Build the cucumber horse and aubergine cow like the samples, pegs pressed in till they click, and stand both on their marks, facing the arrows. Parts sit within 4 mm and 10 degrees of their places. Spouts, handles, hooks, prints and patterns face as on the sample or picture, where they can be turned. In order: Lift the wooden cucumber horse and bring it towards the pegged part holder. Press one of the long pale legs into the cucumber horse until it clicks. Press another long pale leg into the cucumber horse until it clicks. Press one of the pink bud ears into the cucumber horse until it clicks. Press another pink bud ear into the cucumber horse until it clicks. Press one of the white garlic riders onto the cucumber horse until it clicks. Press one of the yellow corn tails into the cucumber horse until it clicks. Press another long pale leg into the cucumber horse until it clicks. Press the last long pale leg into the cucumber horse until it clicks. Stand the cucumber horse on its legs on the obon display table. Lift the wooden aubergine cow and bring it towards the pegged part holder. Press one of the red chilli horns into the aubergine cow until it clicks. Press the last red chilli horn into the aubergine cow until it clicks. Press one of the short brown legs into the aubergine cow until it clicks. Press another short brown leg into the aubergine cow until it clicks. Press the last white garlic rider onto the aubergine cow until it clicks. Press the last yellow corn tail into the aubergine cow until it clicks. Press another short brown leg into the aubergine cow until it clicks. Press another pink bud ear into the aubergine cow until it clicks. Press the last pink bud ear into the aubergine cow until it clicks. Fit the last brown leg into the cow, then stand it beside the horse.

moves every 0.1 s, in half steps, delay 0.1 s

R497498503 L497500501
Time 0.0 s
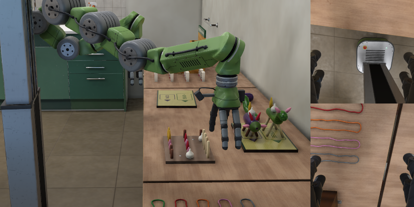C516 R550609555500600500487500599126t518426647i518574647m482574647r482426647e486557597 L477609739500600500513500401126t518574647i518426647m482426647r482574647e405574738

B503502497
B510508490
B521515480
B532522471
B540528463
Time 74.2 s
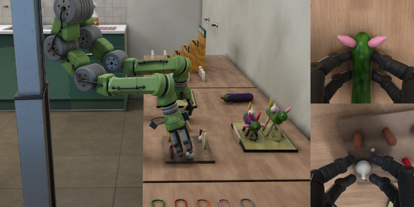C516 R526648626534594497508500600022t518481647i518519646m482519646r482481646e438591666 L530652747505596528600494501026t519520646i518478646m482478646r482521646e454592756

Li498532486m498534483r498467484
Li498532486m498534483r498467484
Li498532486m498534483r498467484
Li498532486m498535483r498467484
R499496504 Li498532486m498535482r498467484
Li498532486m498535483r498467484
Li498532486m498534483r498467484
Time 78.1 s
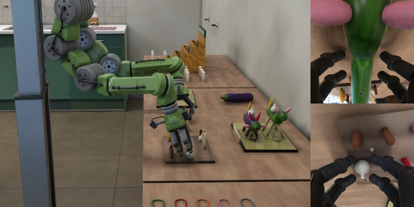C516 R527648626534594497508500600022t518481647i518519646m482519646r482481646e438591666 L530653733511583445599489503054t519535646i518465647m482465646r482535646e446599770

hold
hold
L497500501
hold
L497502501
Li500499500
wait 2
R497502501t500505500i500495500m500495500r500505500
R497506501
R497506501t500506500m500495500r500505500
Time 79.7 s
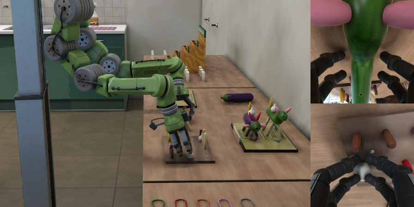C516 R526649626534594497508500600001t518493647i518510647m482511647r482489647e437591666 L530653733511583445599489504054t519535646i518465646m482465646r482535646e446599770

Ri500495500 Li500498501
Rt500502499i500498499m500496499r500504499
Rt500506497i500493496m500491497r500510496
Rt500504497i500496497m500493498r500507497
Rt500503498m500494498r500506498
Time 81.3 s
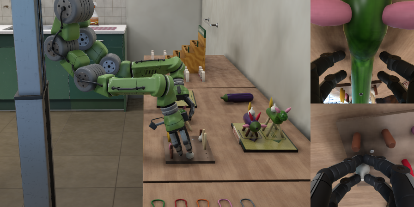C516 R526649627534594497508500600000t518495646i518508646m482510646r482490647e437591666 L529652733511583445599489503050t519533646i518467647m482467646r482533646e446599770

R497472501 Lt500496500i500505500m500504500r500495500
R498462506500498500500 L497496501500500500500t500496500i500505499m500504500r500495500
R500442522499496502500m500495498 Lt500496500i500506499m500504500r500495500
R500432543495488502500 Lt500496500i500505500m500504500r500495500
R498438570490474504500t500502499 Lt500496500i500504500m500504500r500496500
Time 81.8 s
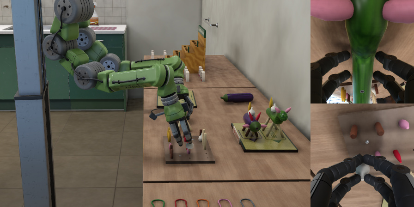C516 R526637631533594497504502600000t518495646i518508646m482510646r482490647e437588667 L529652733511583445599489503036t519527646i518475646m482473646r482526646e445599770

R498448590484462507500 Lt500496500i500504500m500504500r500495500
R499456603481454510500i500497499 Lt500496500i500505500m500504500r500501500
R499462605481450510500 Lt500499500i500502500m500501500r500498500
R498468607482448512500 Lt500490497i500515495m500514495r500484495
R500472606482448512500 Lt500481493i500527489m500526490r500471489
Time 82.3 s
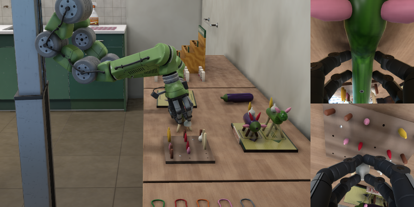C516 R526626657528596493463517591000t518495646i518508646m482510646r482490647e434584672 L529652733511583445599489503031t519524646i518477647m482477646r482524647e445599770

R500476608483448510500 Lt500476490i500533484m500533485r500466484
R498478607485448511500
R497480609484448513500e527490518 Lt500478491
R499482610486448514500e534492522
R500486608486448514500e538488528
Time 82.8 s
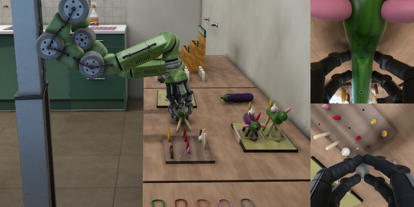C516 R526621685521597489424523560000t518495646i518508646m482510646r482490647e440580677 L529652733511583445599489503028t519522646i518478646m482477646r482522646e445599770

R500486608488448514500e542484534
R499490610488448513500e543482539
R499494610488448513500e541476542 Le502498501
R499500610490450513500
R499508605492454514500
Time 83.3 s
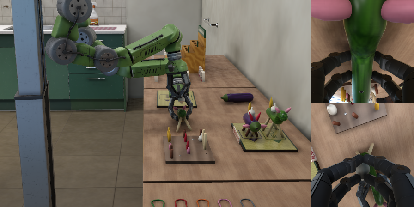C516 R526619714514598486403516516000t518495646i518508646m482510646r482490647e450574688 L529652733511583445599489503028t519522646i518478646m482477646r482522646e445598770

R500522597494466510500
R501536578498478506500
R503540540
R503536508
R500520496t500503499
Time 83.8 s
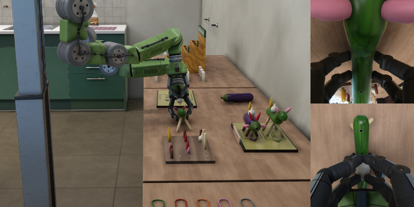C516 R527627730511598484401511498000t518495646i518508646m482510646r482490647e456575696 L529652734511583445599489503028t519522646i518478646m482477646r482522646e445598770

R498506495
hold
Ri500496498
R500500500500500500500
hold
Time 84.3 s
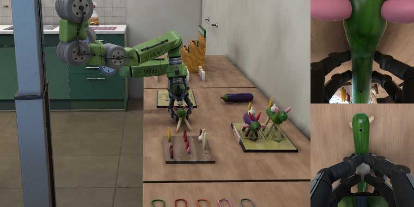C516 R527628730512598485401511498000t518495646i518508646m482510646r482490647e456576696 L529652734511583445599489503028t519522646i518478646m482477646r482522646e445598770

R498498499 L498496499
L499496497
hold
hold
hold
R501508492498500499500e503496499 Le503486499
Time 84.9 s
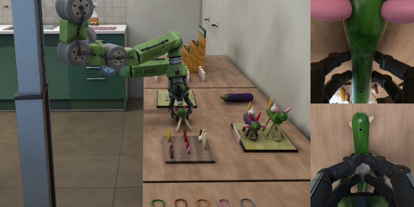C516 R527628730512598485401511498000t518495646i518508646m482510646r482490647e456575696 L529651733511583445599489503028t519522646i518478646m482477646r482522646e445598770

R504518484496500499500
R502520484
R500516489498500499500
R499510491t500502499
R499508493i500497499
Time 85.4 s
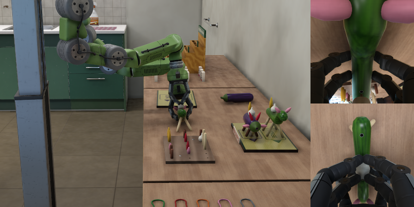C516 R528632727512598483401512498000t518495646i518508646m482510646r482490647e456576695 L529651733511583445599489503028t519522646i518478646m482477646r482522646e445597770

R499510493
R500508496500500500500
hold
hold
hold
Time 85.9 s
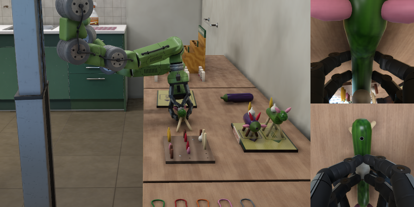C516 R528634726512598483401512498000t518495646i518508646m482510646r482490647e456577694 L529652733511583445599489503028t519522646i518478646m482478646r482522646e445597770

hold
hold
R497500497
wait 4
R497502497
R498508495
R499512493
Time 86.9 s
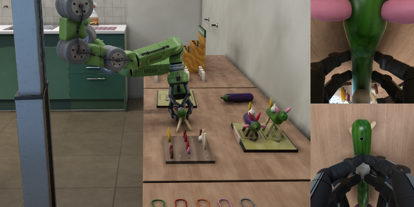C516 R528635726512598483401512498000t518495646i518508646m482510646r482490647e455578694 L529652733511583445599489503028t519522646i518478646m482478646r482522646e445597770

R497516490
R496520490
R496520490i500496499
hold
hold
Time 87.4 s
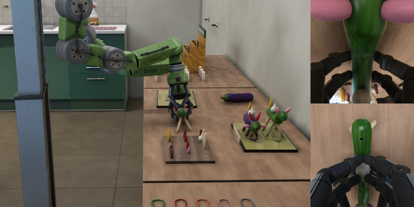C516 R528635726513598484401513498000t518495646i518508646m482511646r482490646e455578694 L529652733511583445599489503029t519522646i518478646m482478646r482522646e446597770

R497512492t500501499i500497499m500495499r500504499
R497506497t500497499i500501499m500498500r500501499
Rt500492500i500505500m500502501r500497500
R497504497t500491501i500507501m500503501r500496501
R496496499t500494501i500505501m500503501r500497501
R496486505502500501500t500498500m500502500
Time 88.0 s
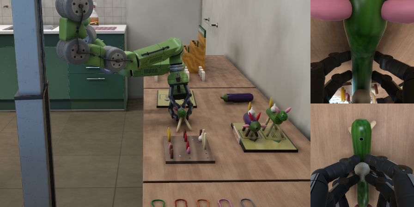C516 R528635725512598483401512498010t518487647i518513647m482513647r482486647e455578694 L530652733511583445599489503028t519522646i518478646m482478646r482522646e445597770

R496478509
R496474511504500501500
R497482507
hold
R498498499
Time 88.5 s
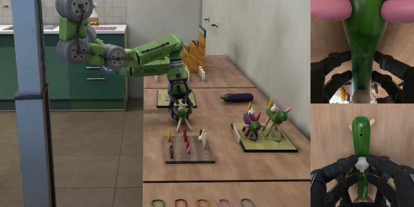C516 R527631727511598485401511498012t518486646i518514647m482514647r482486647e456576695 L529651733511583445599489503028t519522646i518478646m482478646r482522646e445597770

Rm500499500
Rt500502500i500497500m500497500r500503500
Rt500505500i500495500m500495500r500506500
R499500497i500495500m500495500
Rt500505500i500494500m500495500r500506500
Rt500505500i500494500m500495500r500506500
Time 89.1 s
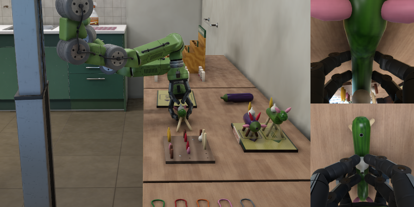C516 R527631727511598485401511498002t518491646i518509647m482509647r482491647e456576695 L529651733511583445599489503028t519522646i518478646m482478646r482522646e445597770

Rt500505500m500495500
R498500499t500505498i500491496m500491496r500509496
R498508495t500508496i500487494m500487494r500513494
R497516490t500504498i500492497m500493497r500507497
R496520488
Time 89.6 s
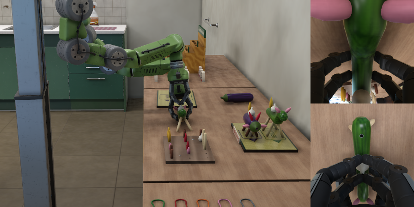C516 R528632727511598486401511498000t518494646i518506647m482506647r482495647e456577694 L529652733511583445599489503028t519522646i518478646m482478646r482522646e445597770

R496522488i500494498m500494498
Ri500494497r500505498
R494520489m500494497
Rt500503498
Rr500504499
Rm500495498
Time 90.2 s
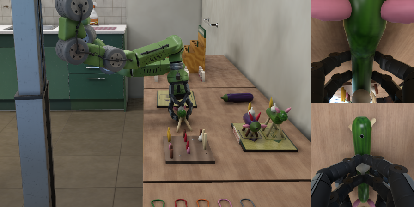C516 R528633726512598487401512498000t518493646i518506647m482507646r482495645e455578693 L529652733511583445599489503028t519522646i518478646m482478646r482522646e445597770

R494522487
R495524485i500495498
R495524485r500503500
R495524485m500495499
hold
Rt500503499r500502500
R495524485m500496499
R494528483i500496498
R495532481t500503498
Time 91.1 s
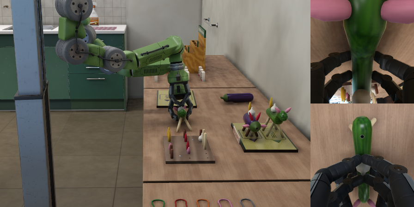C516 R528633726512598487401512498000t518493647i518506647m482507645r482496644e455578693 L529652733511583445599489503029t519522646i518478646m482478646r482522646e446597770

hold
Rr500501501
hold
Rt500502499m500497499
hold
R496534479
R494538478
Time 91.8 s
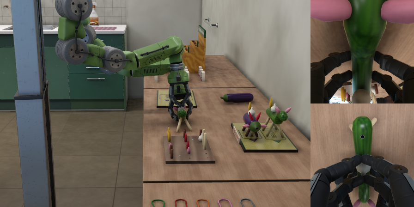C516 R528634726512598488401512498000t518493646i518506646m482509645r482496643e455578693 L529652733511583445599489503029t519522646i518478646m482478646r482522646e446597770

R494538478m500496500
hold
Rm500493499r500505500
R494526483m500492499r500506500
R493524484
R493512491t500498499i500501499m500496500r500502500
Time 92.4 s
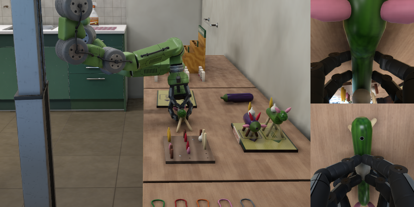C516 R528635725512599488401512498000t518493646i518506646m482510646r482492645e455579693 L529652733511583445599489503029t519522646i518478646m482478646r482522646e446597770

R490494498t500491500i500510500m500504500r500494501
R486466503497500503500t500487501i500515501m500510501r500489501
R479442498503498503500t500489501m500511501r500490501
R472450463514490508500t500495500m500507500
R466478419523482513500r500498500
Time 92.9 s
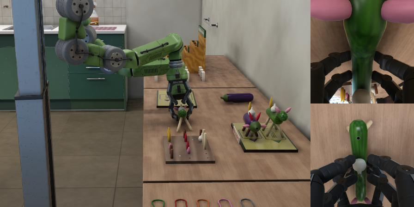C516 R525628725510599489401510497023t518480647i518519647m482518647r482481647e452576690 L530652733511583445599489503028t519522646i518478646m482478646r482522646e445597770

R465500395528478516500
R469510390531478515500i500500499
R472520394533478513500
R473526396533478513500t500501501i500499500m500499501e480496459 Le503500499
R471536400532478513500i500499500
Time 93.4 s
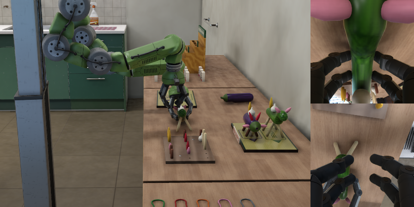C516 R517629699497598517402501478024t518480646i518520646m482520646r482480647e443577676 L529651733511583445599489503028t519522646i518478646m482478646r482522646e446597770

R475544408529480509500t500501500m500499500
R481558434517486505500
R489566463508494501500
R493558486
R497540497
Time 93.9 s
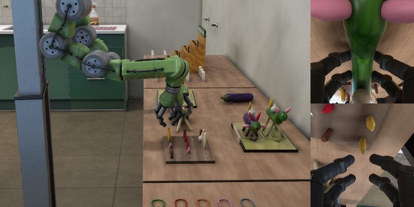C516 R512643682488593535406500467023t518481646i518520647m482519646r482480647e443581671 L529651733511583445599489503028t519522646i518478646m482478646r482522646e445597770

R497520501
hold
hold
hold
R499500502t500502500i500497500m500498500r500503500
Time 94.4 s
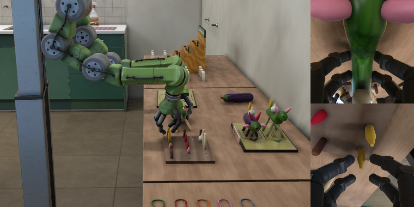C516 R512647682488593534406500467023t518481646i518520647m482519646r482480647e443582671 L529651733511583445599489503028t519522646i518478646m482478646r482522646e445597770

R499502502t500504500i500495500m500495500r500505500
R500502500t500504500i500495500r500505500
Rt500504500i500495500m500495500r500505500
Rt500504500i500495500m500495500r500505500
Rt500504500i500495500m500495500r500505500
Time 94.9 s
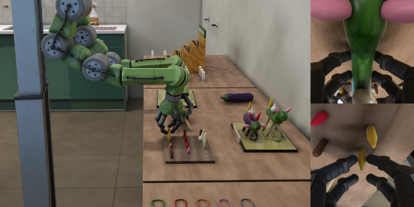C516 R512648682488593534406500467011t518486646i518513647m482513646r482487647e443582671 L529651733511583445599489503028t519522646i518478646m482478646r482522646e445597770

Rt500499500i500499500m500495500r500505500
R497498501t500499500m500495500r500505500
R497490501m500495500r500505500
R497480501t500503499i500496498m500498499r500503499
R499470502t500507497i500489496m500493496r500508496
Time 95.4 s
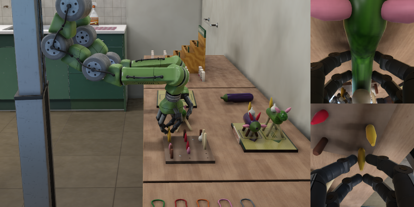C516 R512646682488593534406500467011t518486647i518513647m482507647r482493647e443581671 L529651733511583445599489503028t519522646i518478646m482478646r482522646e445597770

R500460504498500499500t500511496i500484493m500487493r500513493
R505448526492504499500t500512495i500483492m500485492r500515492
R510440549484510498500m500486493
R517438571474516494500i500483493
R519446585471520491500
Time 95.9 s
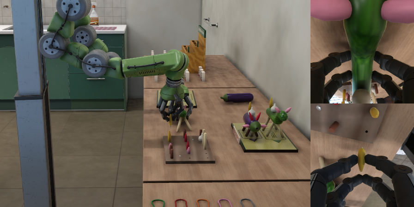C516 R515633691493597524404499473007t518487646i518511646m482506645r482495646e442578674 L529651733511583445599489503028t519522646i518478646m482478646r482522646e445597770

R523454593470520488500
R525458594470520488500
R526464595470522488500
R528470596471522486500
R529484589476518486500
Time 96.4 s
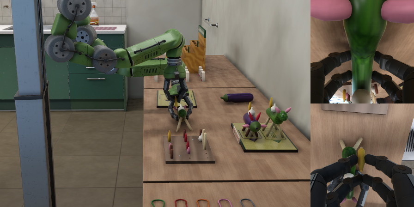C516 R522623715506600496400505492007t518487646i518511646m482506645r482495646e450574686 L529651733511583446599489503028t519522646i518478646m482478646r482522646e445597770

R528500576483514489500
R519516538491508494500e525498529
R508524501e507504505
R501520487501500498500
hold
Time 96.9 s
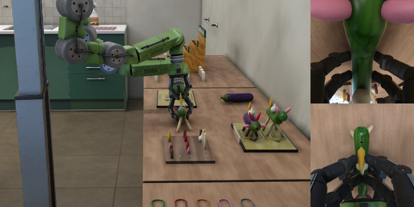C516 R527626723510599486400510498007t518487646i518511646m482506645r482495646e455574692 L529652733511583445599489503028t519522646i518478646m482478646r482522646e445597770

hold
hold
R495506496
R495512491501498498500
R496514488
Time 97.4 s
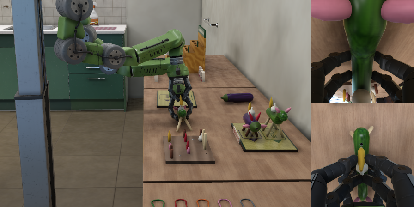C516 R527627722511599487401511497007t518487646i518511646m482506645r482495646e454575691 L529652733511583445599489503028t519522646i518478646m482478646r482522646e445597770

R500512489
R499510491
R500508494
R499506497
hold
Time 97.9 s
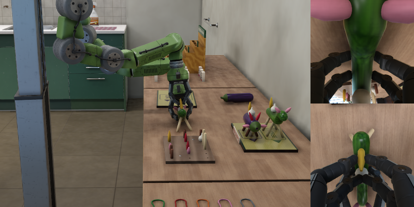C516 R527630721511599487401511497007t518487646i518511646m482506645r482495646e453577691 L529652733511583445599489503028t519522646i518478646m482478646r482522646e445597770

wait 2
Rt500514494i500480490m500483491r500517491
R497502497t500521490i500470483m500473484r500527484
R499508493t500523488i500468480m500471481r500529481
R497514490m500471481r500529481
R495514491i500468481
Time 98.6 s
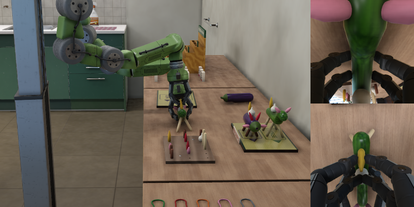C516 R527631720512598487401511497006t518488646i518510646m482505645r482495645e453577690 L529651733511583445599489503028t519522646i518478646m482478646r482522646e445597770

hold
R497514492
hold
R497512492t501517492i500475487m500478487r500523487
R496508494t500506498i500491497m500492497r500508497
R497506497t500499500i500501500m500501500r500499500
Rt500499500m500501500
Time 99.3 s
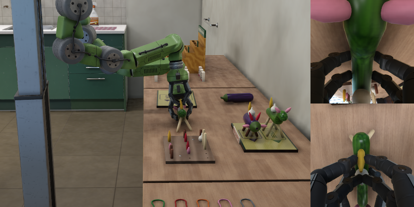C516 R527631720512598487401511497008t518487646i518511646m482506646r482494646e453577690 L529652733511583446599489503028t519522646i518478646m482478646r482522646e446597770

R498506495502500501500t500499500i500501500m500501500r500499500
Rt500498500i500502500m500502500r500498500
R496498500i500503500
R497492503t500498499
R499484508i500501500
